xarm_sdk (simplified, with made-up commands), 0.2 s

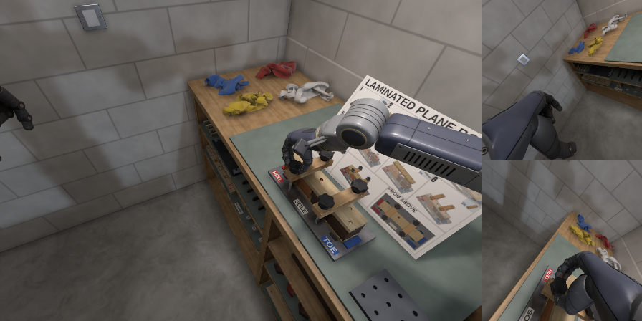R 530 -144 143, 1 1 -100, 90 44 1, 27, tips 9 24 124, 25 64 125, 6 68 125, -10 41 57, -21 40 52. L 402 383 342, 0 0 -100, -100 0 0, 44, tips 15 -6 124, 15 -87 125, 6 -44 74, -10 -40 66, -21 -39 59. Base. Head 0 46. Camera 113 2 589, 69 0 -72, 0 -100 0
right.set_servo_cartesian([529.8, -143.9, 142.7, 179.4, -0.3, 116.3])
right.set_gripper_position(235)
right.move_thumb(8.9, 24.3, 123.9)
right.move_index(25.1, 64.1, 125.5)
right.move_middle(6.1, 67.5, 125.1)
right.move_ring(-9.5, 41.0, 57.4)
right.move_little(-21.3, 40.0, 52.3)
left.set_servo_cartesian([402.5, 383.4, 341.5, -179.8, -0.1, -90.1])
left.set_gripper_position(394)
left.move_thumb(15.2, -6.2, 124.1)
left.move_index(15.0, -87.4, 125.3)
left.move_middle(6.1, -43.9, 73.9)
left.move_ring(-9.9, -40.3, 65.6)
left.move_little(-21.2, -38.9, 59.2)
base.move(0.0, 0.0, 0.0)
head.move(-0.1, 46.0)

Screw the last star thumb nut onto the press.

right.set_servo_cartesian([531.0, -146.4, 143.2, 179.7, 0.2, 114.8])
right.set_gripper_position(87)
right.move_thumb(25.8, 68.4, 102.8)
right.move_index(20.1, 42.3, 116.7)
right.move_middle(5.5, 45.2, 114.8)
right.move_ring(-10.5, 41.9, 56.6)
right.move_little(-21.0, 40.1, 52.2)
left.set_servo_cartesian([402.4, 382.7, 341.4, -179.7, 0.0, -90.1])
left.move_index(14.9, -87.4, 125.8)
left.move_middle(6.1, -43.9, 74.0)
left.move_ring(-10.0, -40.4, 65.4)
left.move_little(-20.9, -38.9, 59.2)
base.move(-0.1, -0.1, 0.0)
